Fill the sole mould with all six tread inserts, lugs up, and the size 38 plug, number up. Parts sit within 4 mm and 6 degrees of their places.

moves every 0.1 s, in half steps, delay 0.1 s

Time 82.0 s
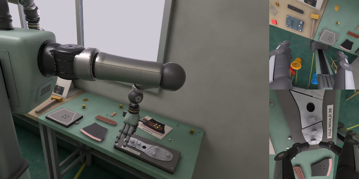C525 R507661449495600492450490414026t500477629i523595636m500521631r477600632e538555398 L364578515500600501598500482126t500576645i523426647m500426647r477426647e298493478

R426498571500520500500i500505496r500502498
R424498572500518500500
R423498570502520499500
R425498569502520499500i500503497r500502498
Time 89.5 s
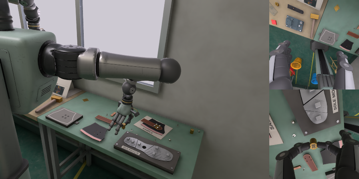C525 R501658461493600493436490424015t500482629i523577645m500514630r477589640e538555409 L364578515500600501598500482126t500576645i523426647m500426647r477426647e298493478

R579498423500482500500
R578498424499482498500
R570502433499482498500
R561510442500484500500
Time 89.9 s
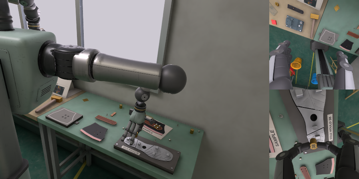C525 R518658445494600492447490416015t500482629i523577645m500514630r477589640e537555387 L364578515500600501598500482126t500576645i523426647m500426647r477426647e298493478

R542520460500490500500
R522524476499494498500
R505514491
hold
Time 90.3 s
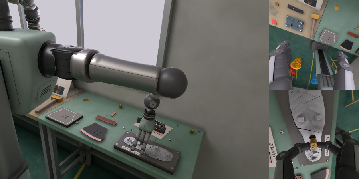C525 R528662435495599491455490411015t500482629i523577645m500514630r477589640e535554379 L364578515500600501598500482126t500576645i523426647m500426647r477426647e298494478

hold
hold
R499498498
hold
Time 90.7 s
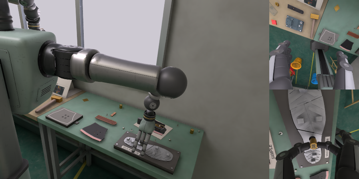C525 R529663435495599491455490411015t500482629i523577645m500514630r477589640e535554380 L364579515500600501598500482126t500576645i523426647m500426647r477426647e298493478

R499502498
R500510500503500500500
R500514500503498500500
R499508498
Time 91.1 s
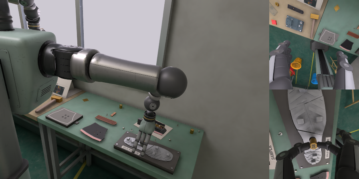C525 R529664436495600492455490411015t500482629i523577645m500514630r477589640e535554380 L364578515500600501598500482126t500576645i523426647m500426647r477426647e298493478

R497506500
R497508500
R499506498
hold
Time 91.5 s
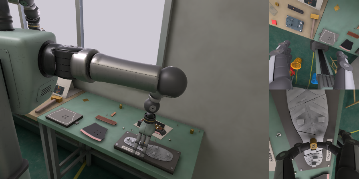C525 R529667436495600492456491411015t500482629i523577645m500514630r477589640e535554381 L364578515500600501598500482126t500576645i523426647m500426647r477426647e298493478

hold
R496498498
hold
R497500500
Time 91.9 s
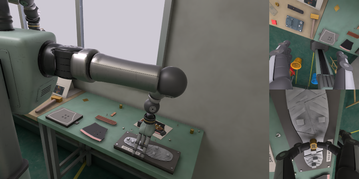C525 R529667436495600492456491411015t500482629i523577645m500514630r477589640e535554381 L364578515500600501598500482126t500576645i523426647m500426647r477426647e298493478

R497502500
R497504500
R499506498
R499506498
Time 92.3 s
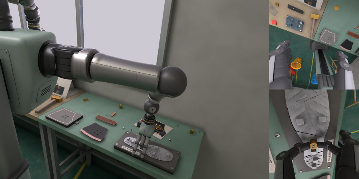C525 R529669436495600492456491411015t500482629i523577645m500514630r477589640e535554382 L364578515500600501598500482126t500576645i523426647m500426647r477426647e298493478

R497504500
hold
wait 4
R496500498
hold
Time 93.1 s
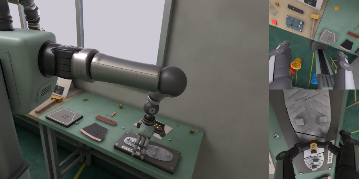C525 R529670436495600492456491411015t500482629i523577645m500514630r477589640e536554383 L364578515500600501598500482126t500576645i523426647m500426647r477426647e298493478

hold
R497500500
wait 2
Rt500511494m500483491
Rt500503499m500495499
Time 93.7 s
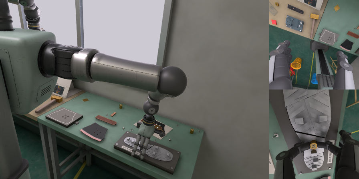C525 R528670436495600492456491411015t500482629i523577645m500514630r477589640e536554383 L364578515500600501598500482126t500576645i523426647m500426647r477426647e298493478

Rt500499500m500499500
Rm500501500
Rt500499500
Rt500498500m500500499
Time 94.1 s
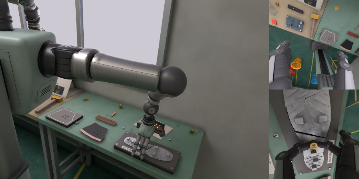C525 R528670436495600492456491411018t500481628i523577645m500516631r477589640e536554383 L364578515500600501598500482126t500576645i523426647m500426647r477426647e298493478

Rt500495500m500503499
Rt500494500i500511495m500506499r500506496
Rt500494501i500517491
Ri500516491m500503500
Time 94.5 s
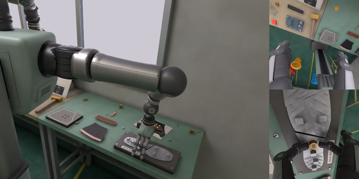C525 R528670436495600492456491411025t500477628i523583643m500520630r477591639e536554383 L364578515500600501598500482126t500576645i523426647m500426647r477426647e298493478

R499498498i500511492r500504497
R499492498t500497502i500508494r500504497
R499480498499500498500t500498502r500504497
R499464498t500501501r500504496e495504484 Le501498502
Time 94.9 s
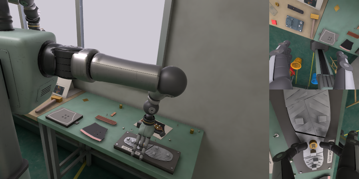C525 R528669436495600492456491411030t500474629i523597635m500521630r477595635e536554383 L364578515500600501598500482126t500576645i523426647m500426647r477426647e298493478

R498446494t500503500i500504496r500504496
R499428486t500504499i500504496
R505416471r500504497e485484451
R511416456e480468445 Le502500503
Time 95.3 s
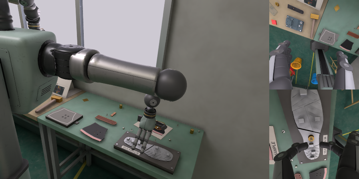C525 R529656434496600492456491411028t500476629i523598633m500521630r477596635e534554376 L364578515500600501598500482126t500576645i523426647m500426647r477426647e298493478

R514422443t500501500e473454443
R515436438498500501500r500504496e471452444
R514454443r500504496e473452455
R511470456e478458469
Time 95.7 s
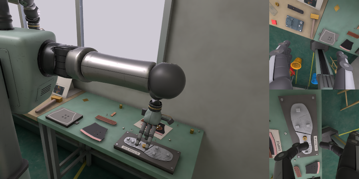C525 R533640420496600491456490411026t500477629i523598633m500521630r477599632e526543360 L364578515500600501598500482126t500576645i523426647m500426647r477426647e298493478

R508482471r500503498e486468485
R503490485e494480495
R499496496r500504497e499492498
Rr500502498e502504499
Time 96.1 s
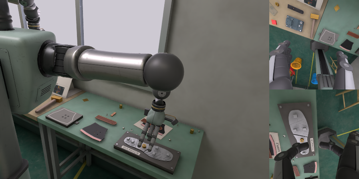C525 R534637417496600491456490411026t500477629i523598633m500521630r477602630e524538358 L364578515500600501598500482126t500576645i523426647m500426647r477426647e298493478

hold
Rr500501499
Rr500503497
Rr500503497
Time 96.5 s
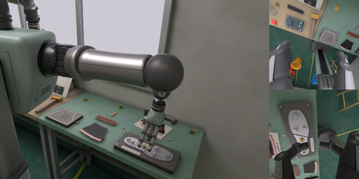C525 R534638417496600491456490411026t500477629i523598633m500521630r477600631e524539357 L364578515500600501598500482126t500576645i523426647m500426647r477426647e298493478

hold
Rr500503497
hold
hold
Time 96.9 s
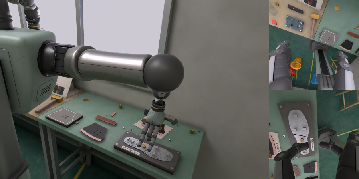C525 R534638417496600491456490411026t500477629i523598633m500521630r477600631e524539357 L364578515500600501598500482126t500576645i523426647m500426647r477426647e298493478

hold
hold
hold
hold
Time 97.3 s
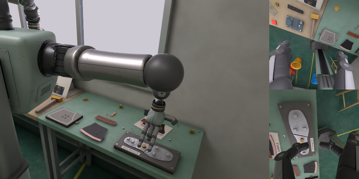C525 R534638417496600491456490411026t500477629i523598633m500521630r477600631e524539357 L364578515500600501598500482126t500576645i523426647m500426647r477426647e298493478

done
